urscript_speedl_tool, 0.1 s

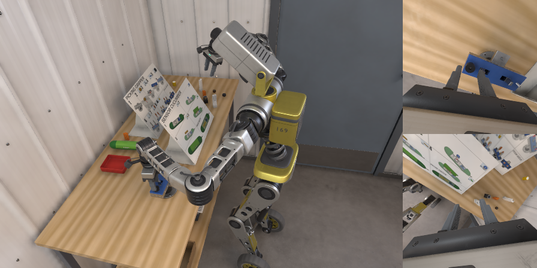R -11 720 1407, -26 96 12, -54 -25 80, 44. L -263 907 792, -2 100 -1, 10 1 100, 37. Base. Camera 1883, -5 63 77, 100 7 0

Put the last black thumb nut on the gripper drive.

speedl(in_tool([-0.179, 0.064, 0.147, -0.01, -0.16, -0.51]), a=5) # right
rq_move(152) # right
speedl(in_tool([0.018, -0.008, -0.217, 0.04, 0.33, -0.14]), a=5) # left
rq_move(169) # left
set_base([0.000, 0.000, 0.00])
